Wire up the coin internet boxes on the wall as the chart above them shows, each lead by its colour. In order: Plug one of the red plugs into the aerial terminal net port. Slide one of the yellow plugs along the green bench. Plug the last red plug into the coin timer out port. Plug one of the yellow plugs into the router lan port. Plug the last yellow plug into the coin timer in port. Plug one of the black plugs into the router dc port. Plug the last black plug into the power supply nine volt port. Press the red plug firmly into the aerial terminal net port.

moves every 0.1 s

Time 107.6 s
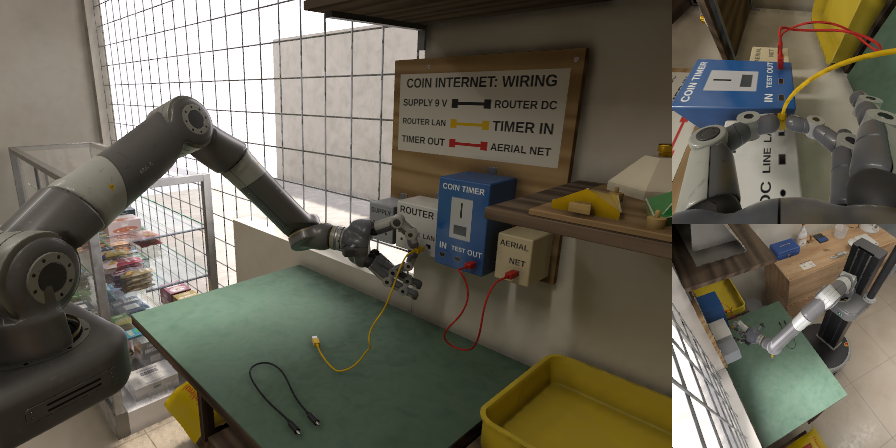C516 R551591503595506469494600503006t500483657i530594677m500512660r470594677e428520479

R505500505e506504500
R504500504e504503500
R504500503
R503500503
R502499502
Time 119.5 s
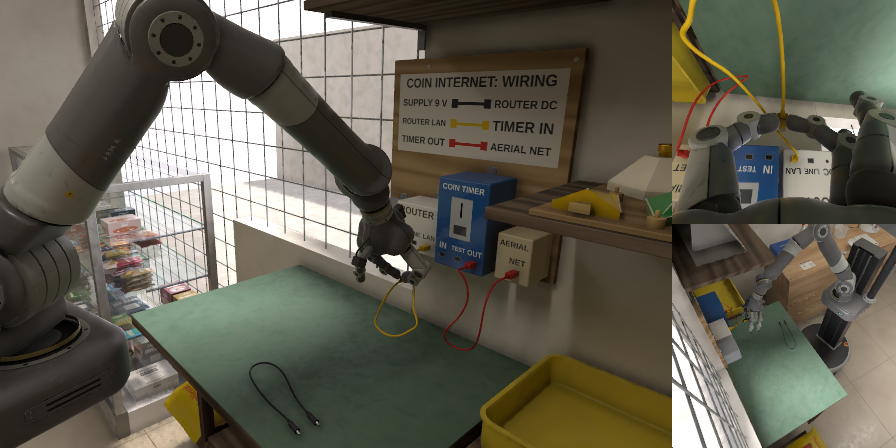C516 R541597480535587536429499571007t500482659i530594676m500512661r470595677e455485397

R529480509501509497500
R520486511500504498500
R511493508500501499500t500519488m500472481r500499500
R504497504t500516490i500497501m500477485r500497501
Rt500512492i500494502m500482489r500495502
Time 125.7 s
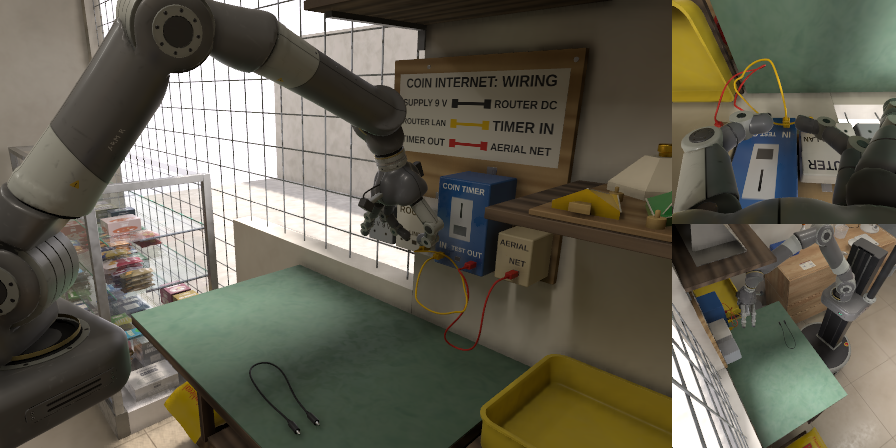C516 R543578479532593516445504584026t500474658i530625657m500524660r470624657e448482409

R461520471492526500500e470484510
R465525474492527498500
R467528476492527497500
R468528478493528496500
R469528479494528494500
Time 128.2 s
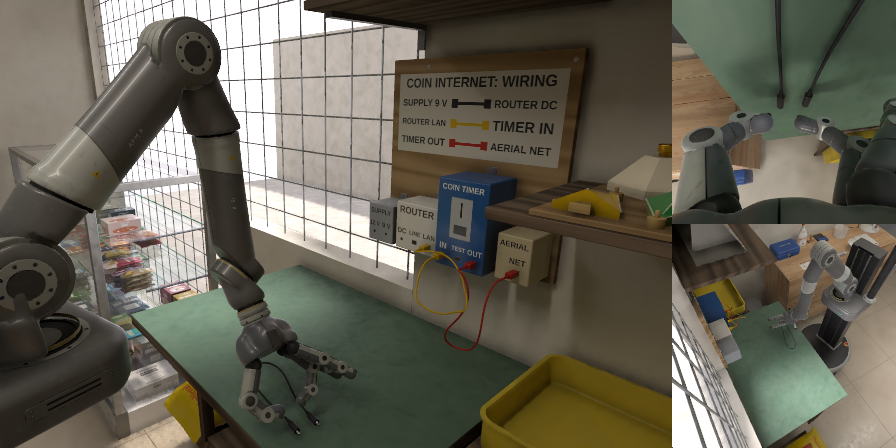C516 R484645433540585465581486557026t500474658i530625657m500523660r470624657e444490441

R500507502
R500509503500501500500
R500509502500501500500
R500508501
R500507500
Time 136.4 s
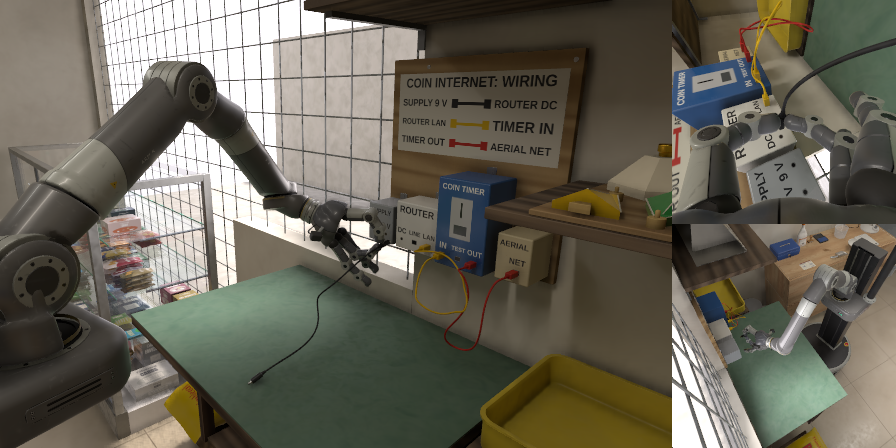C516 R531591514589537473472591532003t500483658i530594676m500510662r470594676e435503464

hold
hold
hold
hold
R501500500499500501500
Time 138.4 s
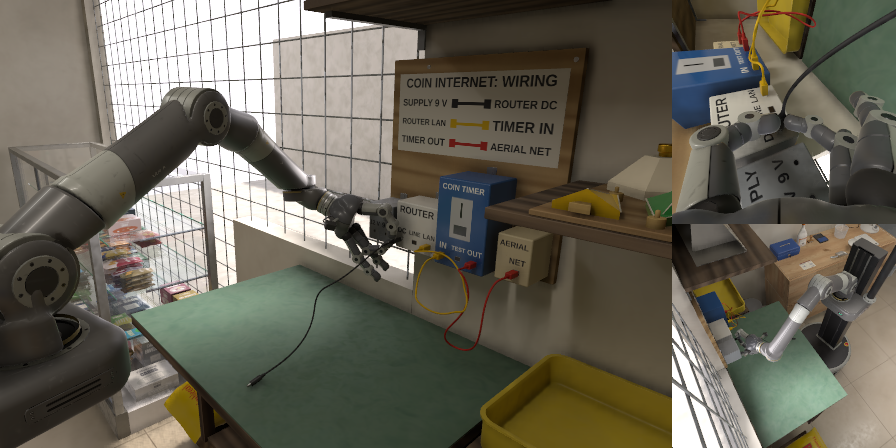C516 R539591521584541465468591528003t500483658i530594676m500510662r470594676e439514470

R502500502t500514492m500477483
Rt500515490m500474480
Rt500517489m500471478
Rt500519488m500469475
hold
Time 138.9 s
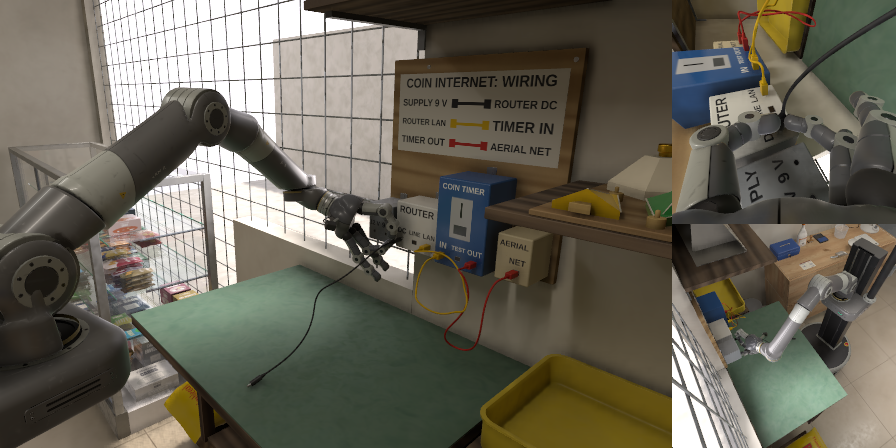C516 R539591521584541465468591528003t500483658i530594676m500510662r470595676e439515470

hold
hold
hold
hold
hold
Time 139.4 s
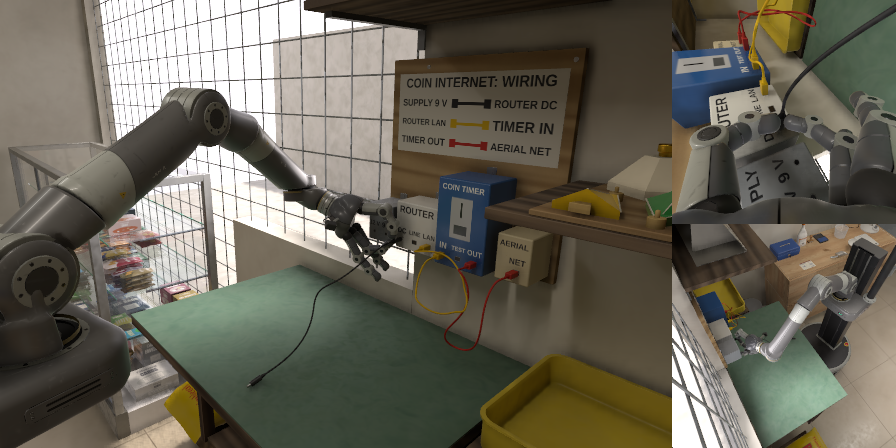C516 R539591521584541465468591528003t500483658i530594676m500510662r470595676e440515470

R502500502
R503500503
R503500504
R504500505
R505500505
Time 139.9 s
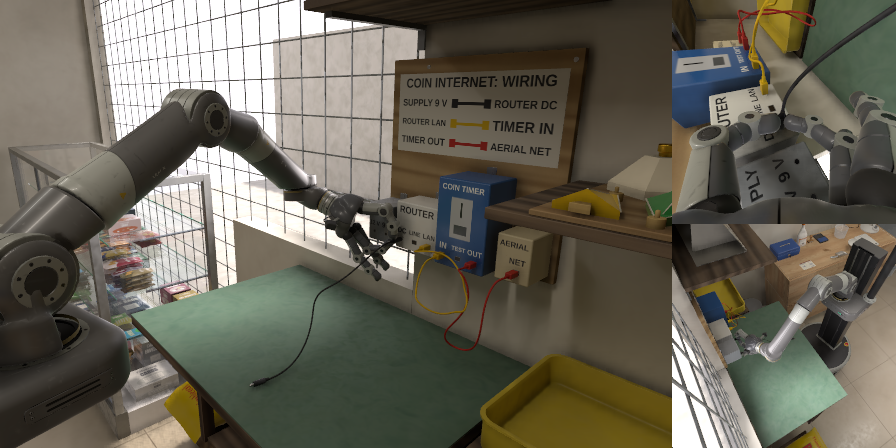C516 R539591522584541465468590528003t500483658i530594676m500510662r470595676e440515470

R506500506
R507500507
R506501506
R506500506
R507500506
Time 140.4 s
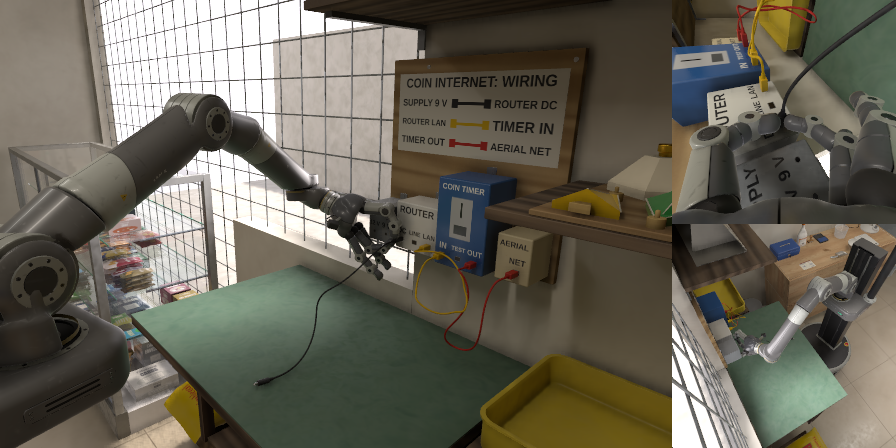C516 R540591523584541465468590528003t500483658i530594676m500510662r470595676e440517471

hold
hold
hold
R504500504t500510494m500483489
R503500503t500500499m500499500
R502500502t500498500m500501500
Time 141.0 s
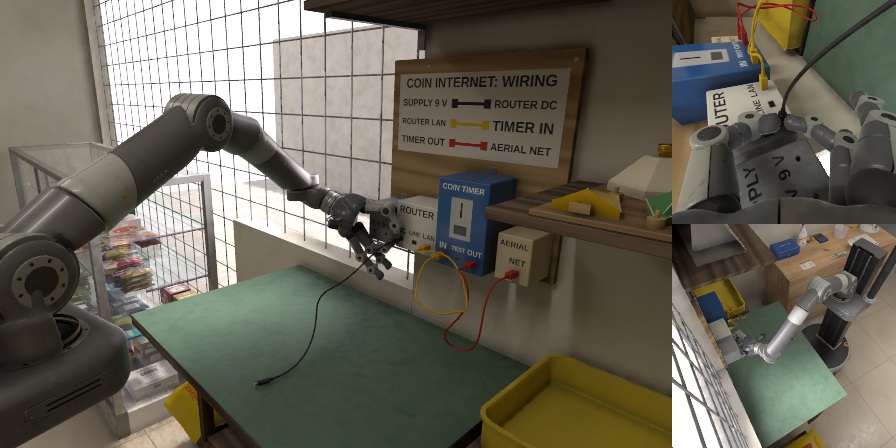C516 R541591524584541465468591528004t500483658i530594676m500510662r470595676e440517471

R501500500t500497500m500503500e504499498
R499500498t500496500m500505500
R498500497t500492500i500509496m500510499r500508496
Rt500491500i500516491m500512499r500519490
R498500500t500495500i500521488m500509499r500520488
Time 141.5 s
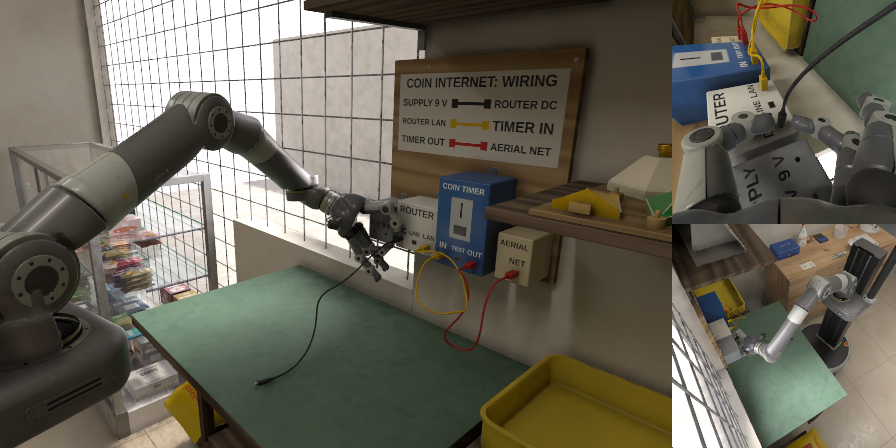C516 R540591523585541465468591528023t500475658i530605671m500521661r470608670e441516470

R493498501i500519487r500516489
R486494501i500515490m500501499r500511491
R479492502i500509493r500509493
R474491501500501500500i500505496r500506495
R468491496504506500500
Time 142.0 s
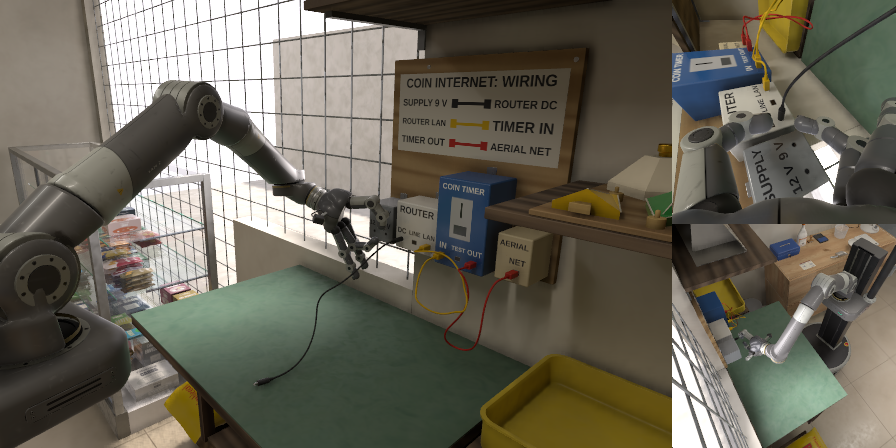C516 R530588523584541465468590529026t500474658i530623658m500523660r470623658e436511470

R462492489508510499500r500501499
R464495483511516497500i500501499r500501499
R470500480514521497500r500501499
R477506480516523496500e501500499
R480508480516524495500
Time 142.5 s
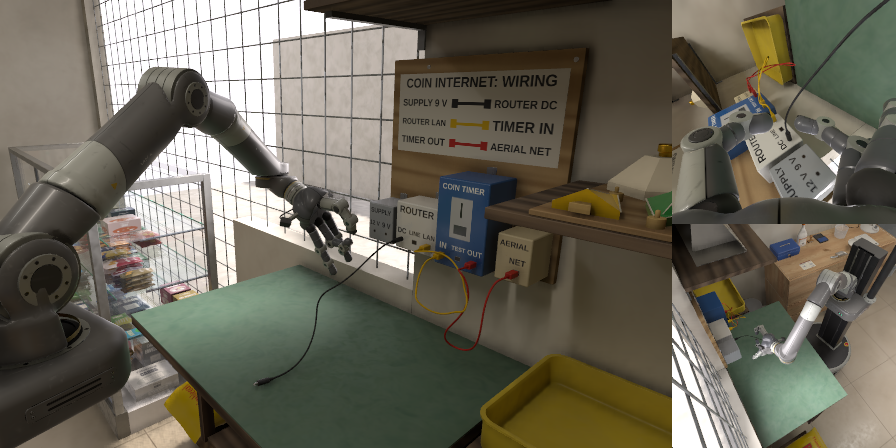C516 R513588513572547450489580559026t500474658i530625657m500523660r470624657e431506468

R482510481515524494500
R484511483514524494500
R486513484513524494500
R487513485513524493500
R487513486512524492500
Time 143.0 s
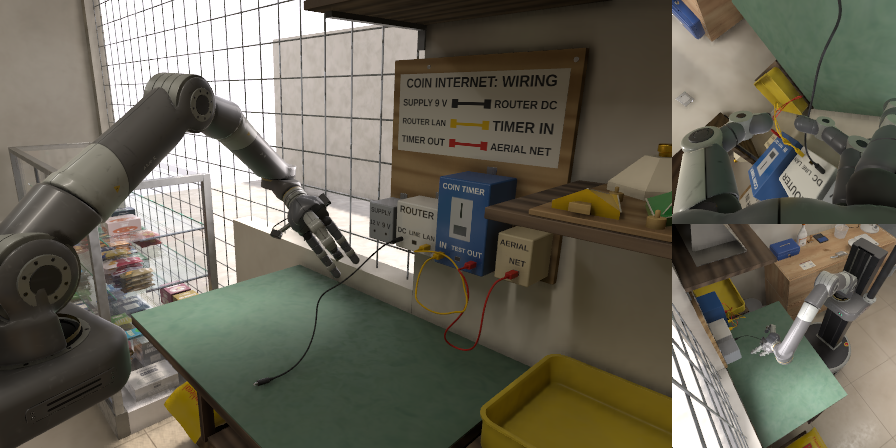C516 R504594504553555435529560574026t500474658i530625657m500523660r470625657e433508469

R487512486512523492500
R487511486512523492500e511502496
R487511486511524492500
R488512486510524492500
R487512487510524491500
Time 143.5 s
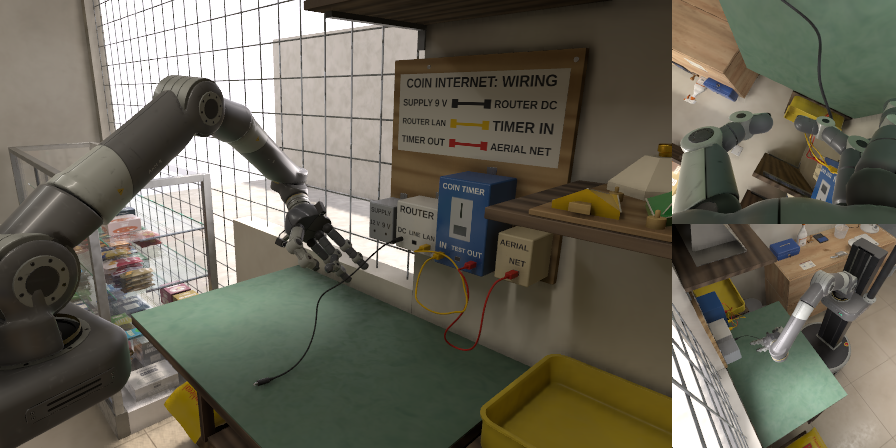C516 R496601496531563429569536562026t500474658i530625657m500523660r470625657e437510468

R487511486509524491500
R488511486508524491500
R489511486508525491500
R488511486508525491500
R488511485507525491500e512494486
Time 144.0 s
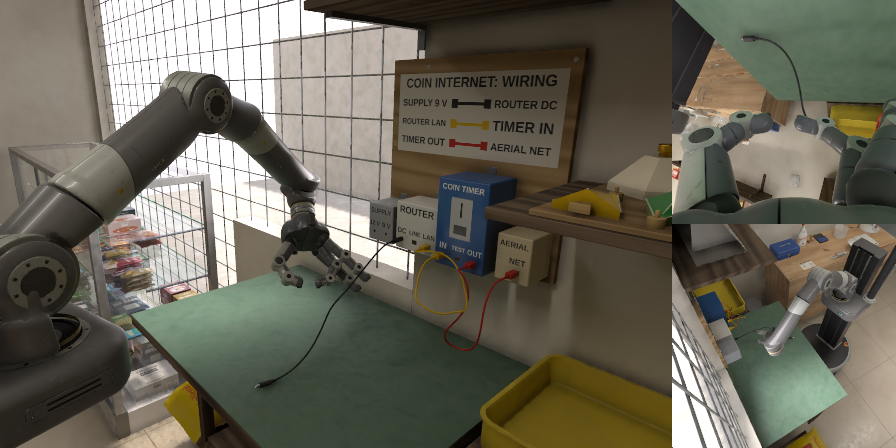C516 R489608488510570429596513526026t500474658i530625657m500523660r470625657e442508464

R487512486507525491500
R487512486506525492500
R487511485505525492500
R487512484505526492500
R486513484505526492500
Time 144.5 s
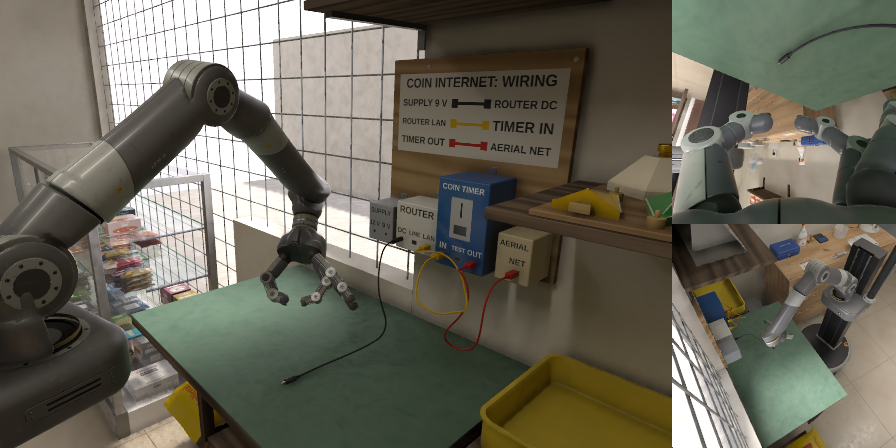C516 R481615480489577437597496478026t500474658i530625657m500523660r470625657e447504456

R486513483504526493500
R485513483504527493500
R485515483503527494500
R485518483503527495500e508493482
R486524483502527495500e510496484
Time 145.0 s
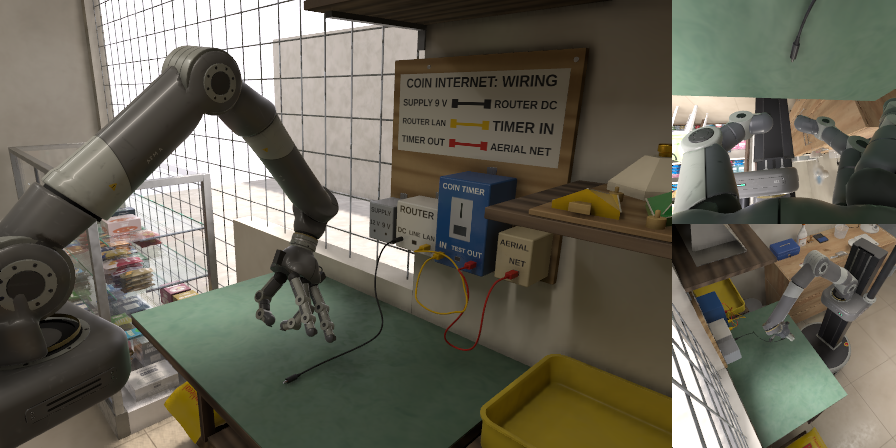C516 R472624471470583453572488432026t500474658i530625657m500523660r470625657e450499447

R487528484502526496500
R490534488501521497500
R494537492501514498500
R496532496501507499500
R499522499
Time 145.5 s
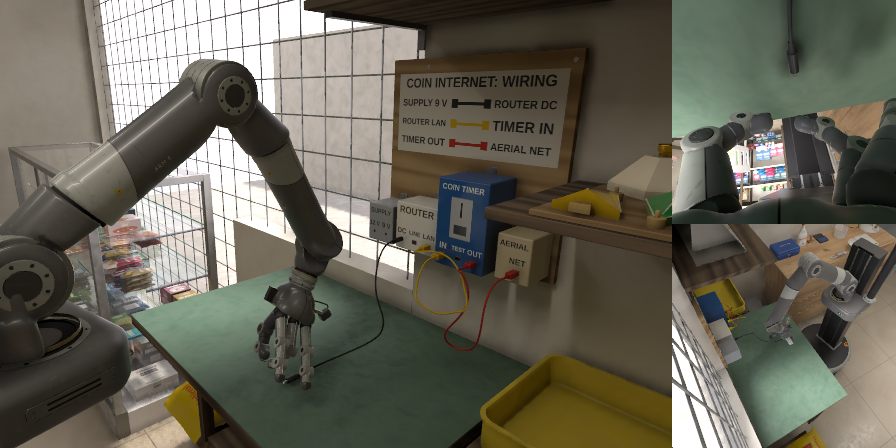C516 R468641466461584463549486414026t500474658i530625657m500523660r470625657e456504446

R500510500
R500503500
hold
hold
hold
hold
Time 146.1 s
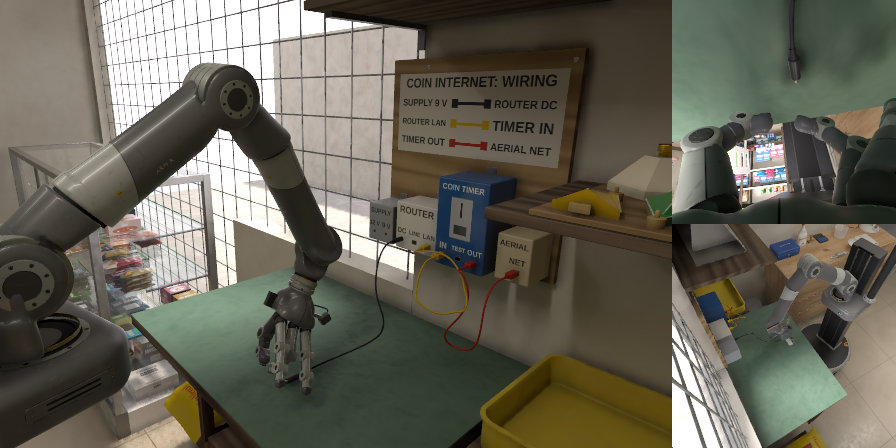C516 R468644466461585464549486414026t500474658i530625657m500523660r470625657e457505447

R500491500500499500500
R501482500500498500500
R505471502500495499500
R513466504500492499500e491485491
R527481508500490500500e502501498
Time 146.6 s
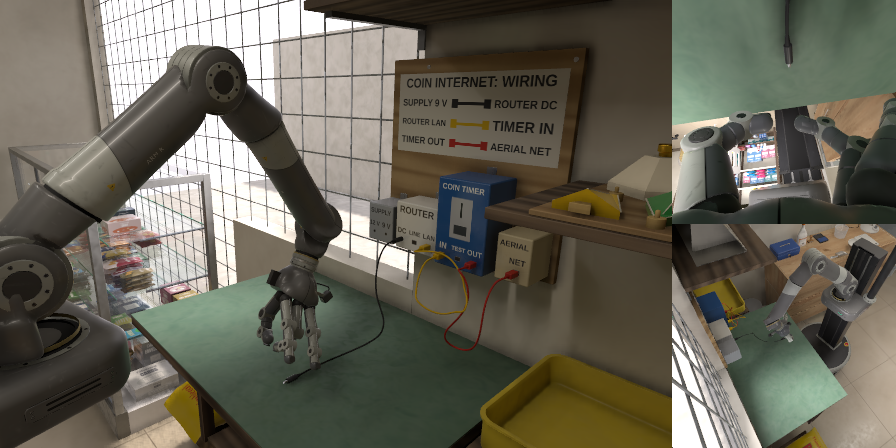C516 R472631468466586461557486419026t500474658i530625657m500523660r470625657e453499444

R537503511500489501500
R530525510499490501500
R515537505499492500500
R504533501500495500500
R501523500
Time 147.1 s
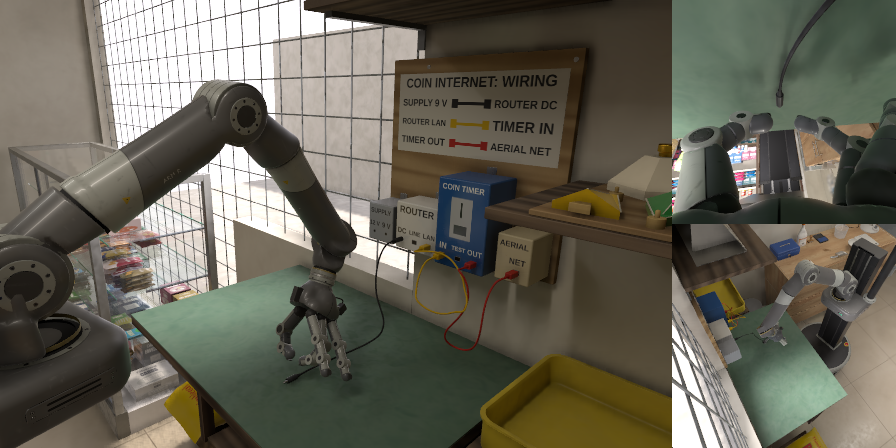C516 R483644471470585456568486428026t500474658i530625657m500523660r470625657e459512451

R501512500
hold
hold
hold
hold
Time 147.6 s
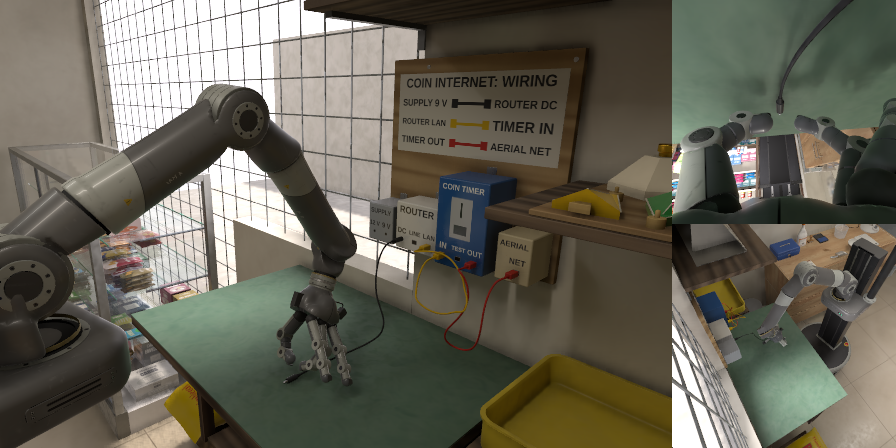C516 R483646471471585456568486428026t500474658i530625657m500523660r470625657e460514452

R499505500
R499509500
R500510500
R500508500
R499506500
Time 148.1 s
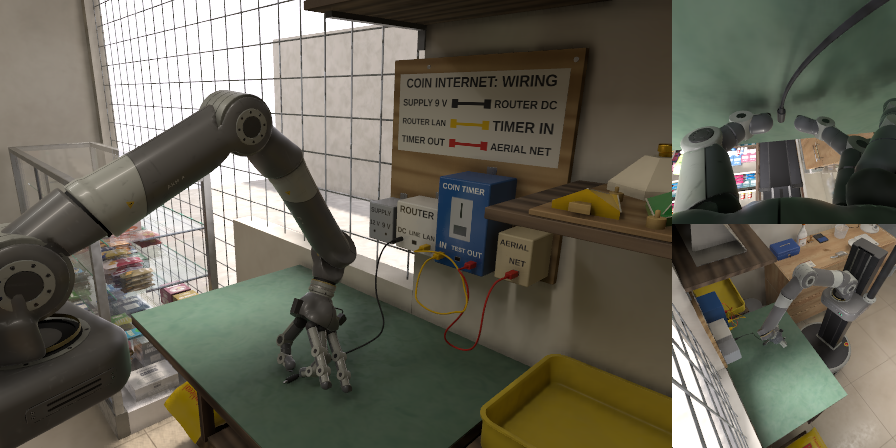C516 R483651471471585456568486428026t500474658i530625657m500523660r470625657e461516453

R500505500
R500505500
R500504500
R500503500
hold
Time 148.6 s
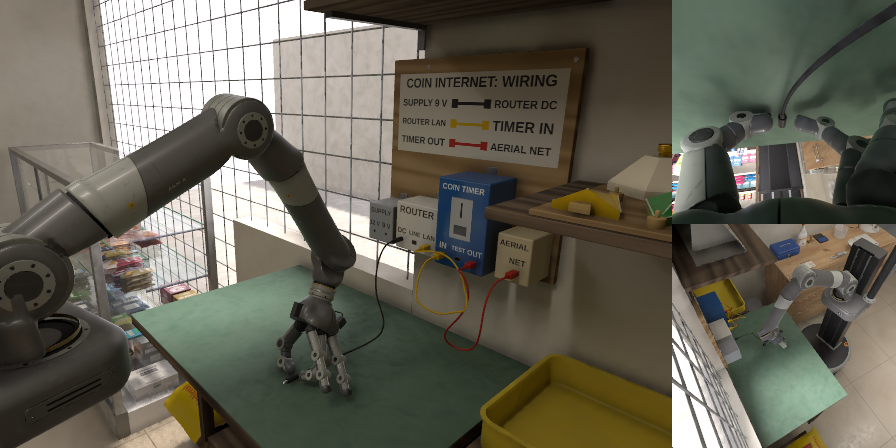C516 R482652471471585456568486428025t500474658i530625657m500523660r470625657e462518453

hold
Rt500504500m500496500
Rt500505500m500495500
Rm500495500
Rt500503500m500495500
Rt500503500m500495500
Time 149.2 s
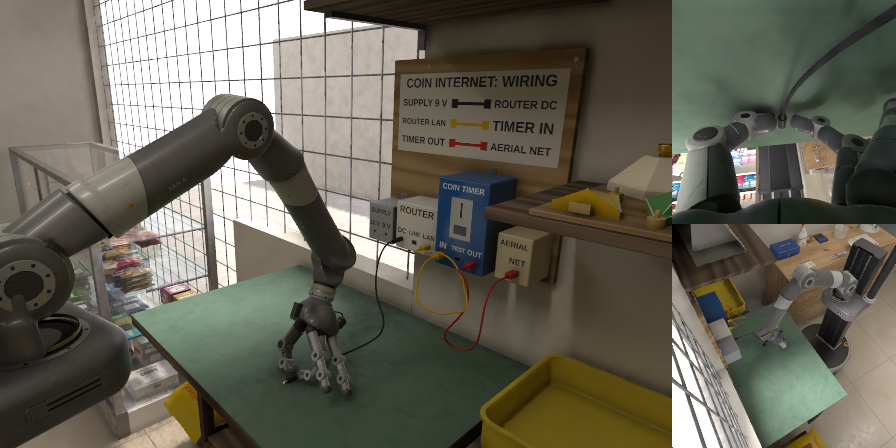C516 R483653471471585456568486428015t500479657i530625657m500517660r470625657e462518453

Rm500495500
Rt500503500m500495500
Rt500504500m500495500
Rm500495500
Rt500504500m500495500
